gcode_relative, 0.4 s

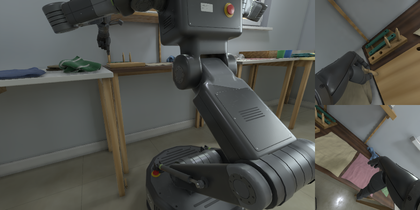R 400 -261 983, 0 0 -100, 100 0 0, 96, tips 15 -12 123, 21 106 124, 4 106 125, -13 107 122, -28 104 102. L 575 288 871, 0 0 -100, -100 1 0, 2, tips 15 -34 124, 16 -58 126, 6 -45 63, -10 -42 56, -22 -42 51. Base. Camera -506 430 848, 86 -39 -32, -42 -91 -3

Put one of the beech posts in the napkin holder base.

T2 G91 G1 X-0.2 Y-0.5 Z-5.8 A0.0 B0.0 C0.0 S0.0
